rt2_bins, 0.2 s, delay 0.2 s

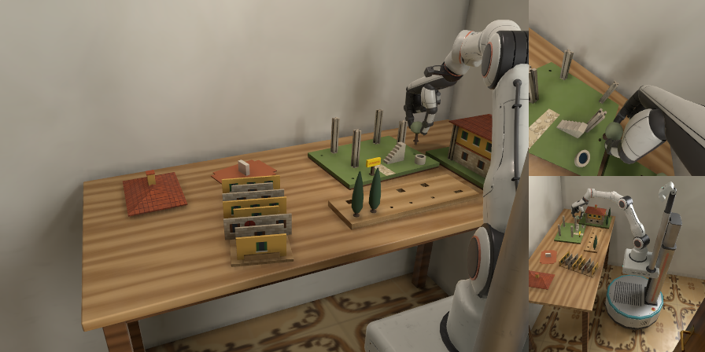R 718 -330 117, -2 1 -100, 100 0 -2, 22, tips 21 36 177, 22 95 178, 10 64 89, -14 61 79, -31 60 72. Base. Camera -329 565 621, 84 -30 -46, -35 -94 -3

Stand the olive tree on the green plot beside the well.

0 128 128 125 128 128 128 242 128 128 128 128 128 128 128 128 128 128 128 128 128 128 128 128 128 128
